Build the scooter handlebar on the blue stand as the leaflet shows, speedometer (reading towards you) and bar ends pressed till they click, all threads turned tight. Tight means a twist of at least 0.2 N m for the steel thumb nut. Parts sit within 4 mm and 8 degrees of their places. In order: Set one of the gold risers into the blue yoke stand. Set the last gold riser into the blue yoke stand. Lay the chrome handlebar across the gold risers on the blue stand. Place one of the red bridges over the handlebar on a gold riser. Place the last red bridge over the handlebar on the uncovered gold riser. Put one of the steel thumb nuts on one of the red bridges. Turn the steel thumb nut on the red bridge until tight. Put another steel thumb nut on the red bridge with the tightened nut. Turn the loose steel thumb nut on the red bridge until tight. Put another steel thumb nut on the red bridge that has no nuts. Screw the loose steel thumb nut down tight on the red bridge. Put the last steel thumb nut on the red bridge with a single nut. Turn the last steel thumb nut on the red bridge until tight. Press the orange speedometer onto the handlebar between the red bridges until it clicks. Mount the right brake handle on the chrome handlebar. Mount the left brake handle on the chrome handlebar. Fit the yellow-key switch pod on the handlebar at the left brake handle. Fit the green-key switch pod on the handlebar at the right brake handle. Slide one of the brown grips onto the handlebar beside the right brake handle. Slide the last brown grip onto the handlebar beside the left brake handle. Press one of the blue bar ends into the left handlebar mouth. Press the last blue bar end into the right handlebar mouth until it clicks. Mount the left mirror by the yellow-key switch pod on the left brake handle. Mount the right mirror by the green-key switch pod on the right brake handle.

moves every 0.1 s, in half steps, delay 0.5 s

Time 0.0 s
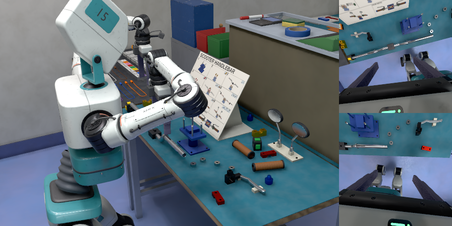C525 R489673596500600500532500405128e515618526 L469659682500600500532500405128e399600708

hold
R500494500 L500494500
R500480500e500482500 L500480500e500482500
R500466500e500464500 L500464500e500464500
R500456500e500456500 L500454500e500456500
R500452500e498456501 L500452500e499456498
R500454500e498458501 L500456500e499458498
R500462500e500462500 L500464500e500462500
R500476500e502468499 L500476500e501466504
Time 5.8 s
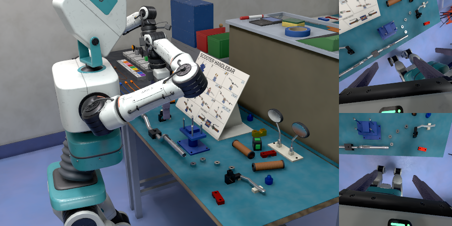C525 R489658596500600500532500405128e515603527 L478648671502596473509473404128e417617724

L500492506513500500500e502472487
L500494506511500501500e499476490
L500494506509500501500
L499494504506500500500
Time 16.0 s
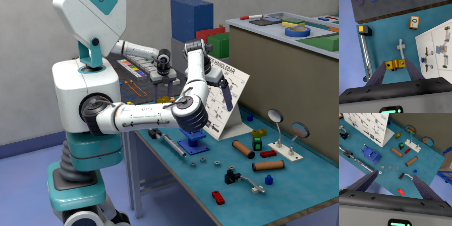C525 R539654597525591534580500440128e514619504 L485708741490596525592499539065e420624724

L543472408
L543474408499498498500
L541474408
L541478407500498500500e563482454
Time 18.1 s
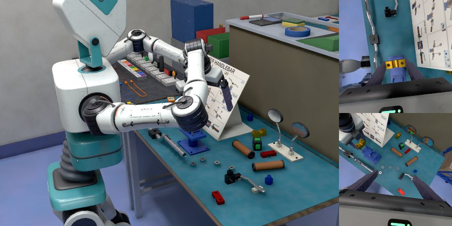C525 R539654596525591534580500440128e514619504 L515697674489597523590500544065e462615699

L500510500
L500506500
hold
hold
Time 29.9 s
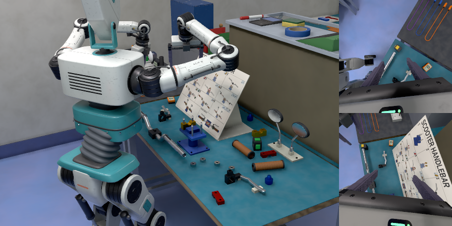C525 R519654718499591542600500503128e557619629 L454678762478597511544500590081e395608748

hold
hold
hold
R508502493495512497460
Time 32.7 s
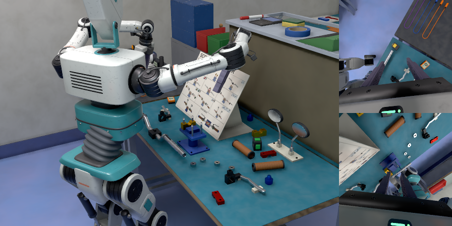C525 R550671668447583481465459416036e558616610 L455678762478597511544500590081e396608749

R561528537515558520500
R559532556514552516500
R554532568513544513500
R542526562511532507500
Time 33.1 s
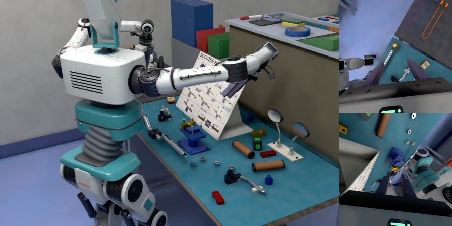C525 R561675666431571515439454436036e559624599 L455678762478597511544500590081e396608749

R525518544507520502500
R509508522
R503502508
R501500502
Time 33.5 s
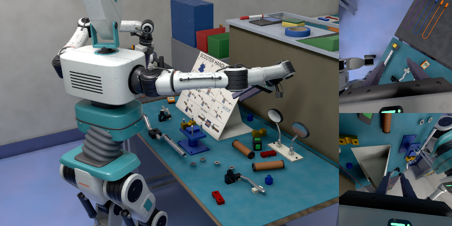C525 R573680675434559546425450457036e559629597 L455678762478597511544500590081e396608749

R500500500500500500500
hold
hold
R488510508e500496500
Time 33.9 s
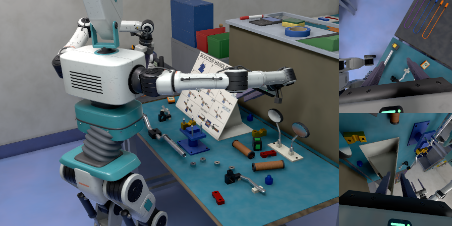C525 R577684683439556556421450464036e560632601 L455678762478597511544500590081e396608749

R475522519e499494498
R468528525e499500496
R469528527
R472526524
R475520521
R485512511
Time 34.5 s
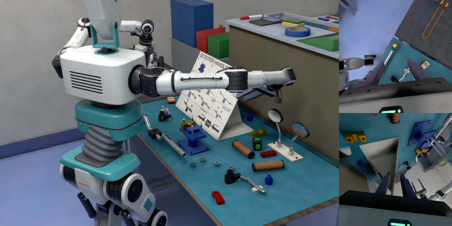C525 R576685684439556556421450464036e560631601 L455678762478597511544500590081e396608748

hold
hold
R502500499500500500464
hold
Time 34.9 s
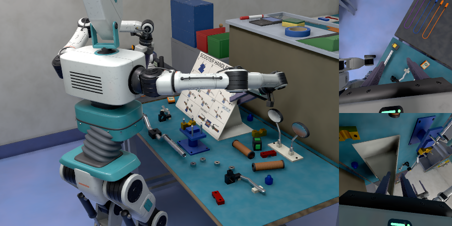C525 R569691690439556556422450464036e560632601 L455678762478597511544500590081e396608748

hold
hold
hold
hold
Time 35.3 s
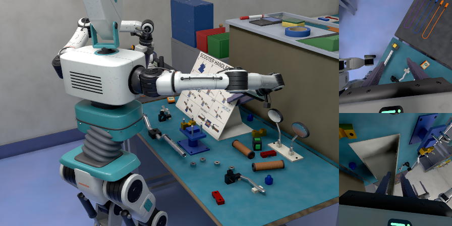C525 R568692691439556556421450464036e560633601 L455678762478597511544500590081e396608748

hold
hold
R491500503
R478500505
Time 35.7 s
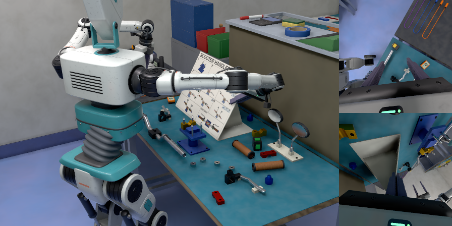C525 R568692691439556556421450464003e560633601 L455678762478597511544500590081e396608748

R467500509
R459500511
R461500509
R467498509
R482498504
R492498501
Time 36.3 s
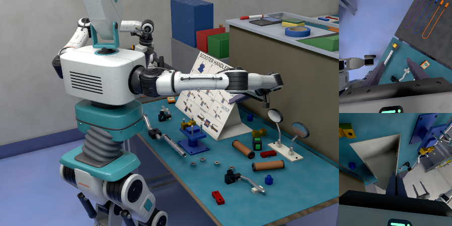C525 R566692691440556557421450465003e559632598 L456678762478597511544500590081e396608748

hold
hold
R500498500503498503527
hold
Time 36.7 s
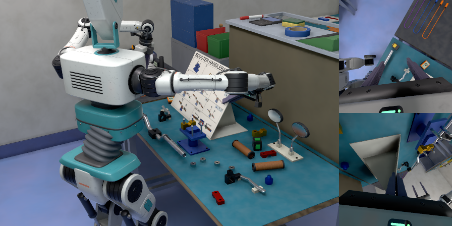C525 R559692693440557556420450466003e559632596 L455678762478597511544500590081e396608748

hold
hold
hold
hold
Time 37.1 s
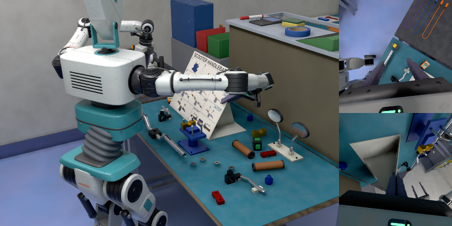C525 R558692693440557556421450465003e559632596 L455678762478597511544500590081e396608748

R501500497500500500500
R513490489
R526478477
R543470465497500499500
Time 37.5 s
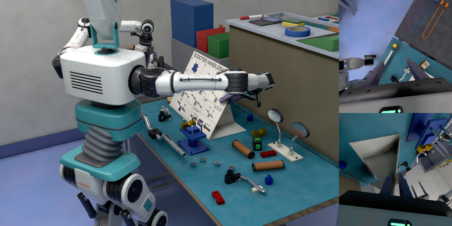C525 R558692693439556556421450464030e559632596 L455678762478597511544500590081e396608748

R556474460494498494540
R570510469481494481540
R577550483468492466540e509476566
R570570494459490459540
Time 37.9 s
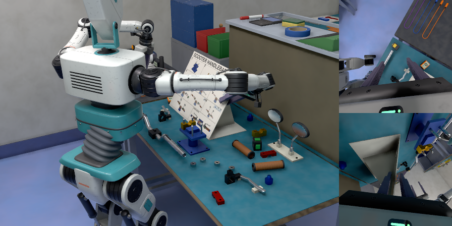C525 R559691692439555556422450464030e559632596 L455678762478597511544500590081e396608748

R563570498455488454540
R561570499456488449534
R559568501458488449500e495492567
R559568501460490450500e495508567
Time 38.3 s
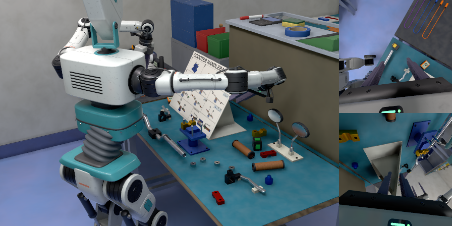C525 R574690684444567549417454467030e560629602 L455678762478597511544500590081e396608748

R558564504465490452500e492512564
R548550505473492463500e489512556
R533534504481494475500e491514543
R517518501491498486500
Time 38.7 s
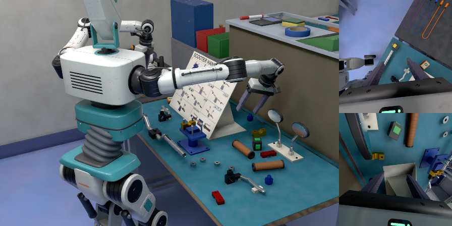C525 R586703684465591522409472471087e560626615 L455678762478597511544500590081e396608748

hold
hold
R500500500
hold
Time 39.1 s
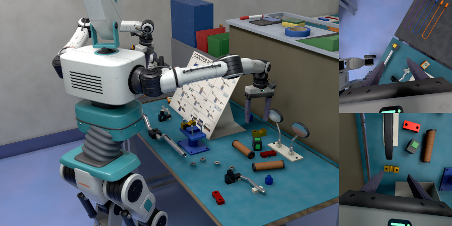C525 R598716684496600495405495468087e558628629 L455678762478597511544500590081e396608748

hold
R501520497
R503538497497500499500
R503548497
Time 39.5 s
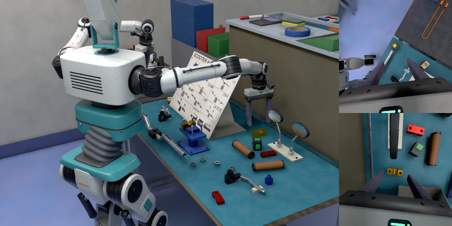C525 R600719684503600491405500467087e557629631 L455678762478597511544500590081e396609748

R503550495
R503542495
R501528497
R500514500
R500504500500502500500
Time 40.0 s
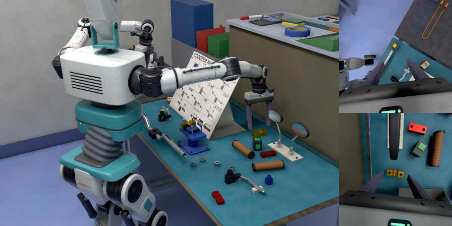C525 R601724684503599490405500467087e557631632 L455678762478597511544500590081e396609748

hold
R500500500500500500460
R500500500500500500460
R500500500500500500460
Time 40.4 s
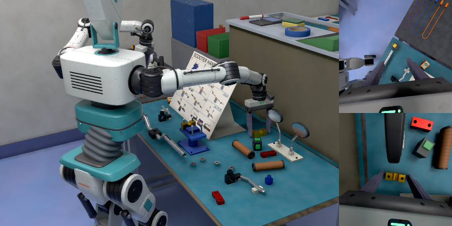C525 R601732683503599490405500467087e557636634 L455678762478597511544500590081e396609748

hold
R500500500500500500460
R500500500500500500490
R500496500500500500490
R500480500500500500490
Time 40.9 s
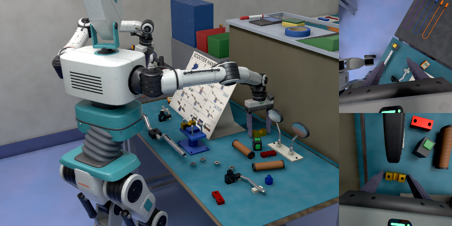C525 R601732683503599490405500468087e557637634 L455678762478597511544500590081e396609748

R500460500
R500452500
R500458500
R500476500
R500492500
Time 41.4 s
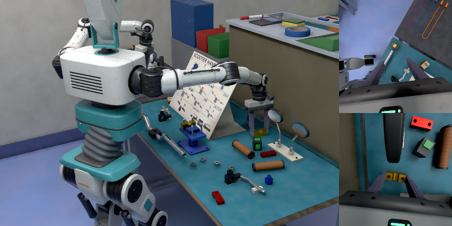C525 R601732683503599490405500468065e557636634 L455678762478597511544500590081e396609748

hold
hold
hold
hold
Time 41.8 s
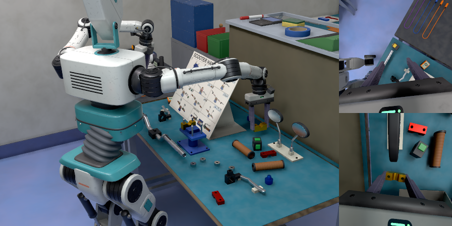C525 R601723683503599490405500468065e557632632 L455678762478597511544500590081e396609748

R503478501
R505456503
R509430503500498500500
R509412501
R499402496500498500500
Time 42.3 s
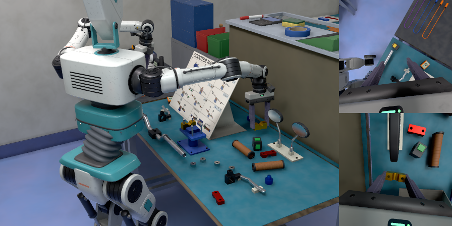C525 R601722683503599490405500468065e557631632 L455678762478597511544500590081e396609748

R485402488
R465410478498496501500e499448454
R446424471498496501500e500452441
R428444467498496501500e498464431
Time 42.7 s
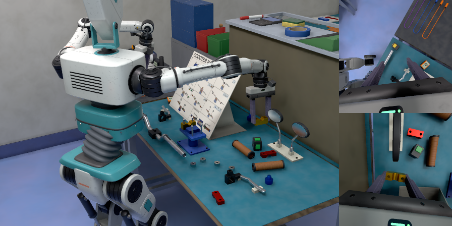C525 R602713683503599490405500467065e557628631 L455678762478597511544500590081e396609748

R415462465498496501500
R407476467499496503500
R403486469499496503500
R402492471501496502500
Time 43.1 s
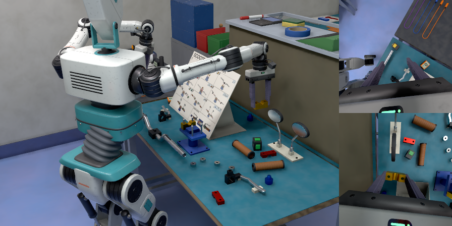C525 R597690680504599490406500465065e557615620 L455678762478597511544500590081e396608749

R401496474501496502500
R399500474
R399504474499498503500
R398508473499496503500e497498484
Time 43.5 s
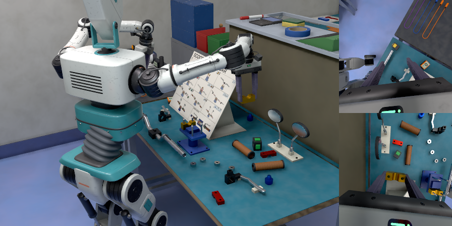C525 R581683674505599490407501462065e557612608 L455678762478597511544500590081e396608749

R401514469e496496489
R405524466499498503500
R410534462499496503500
R424542460
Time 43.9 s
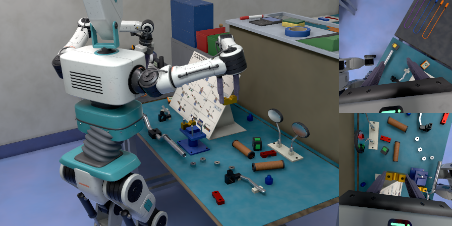C525 R557682667506599491409502460065e556613597 L455678762478597511544500590081e396608748

R439548461
R462546475e506528498
R484536489e504522501
R495520497
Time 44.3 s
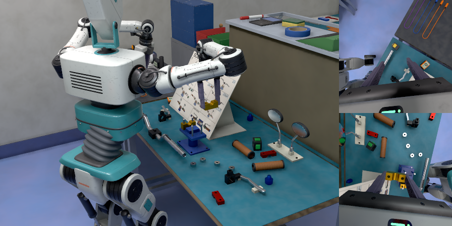C525 R536685660506599491410501457065e556614595 L455678762478597511544500590081e396608749

hold
hold
hold
hold
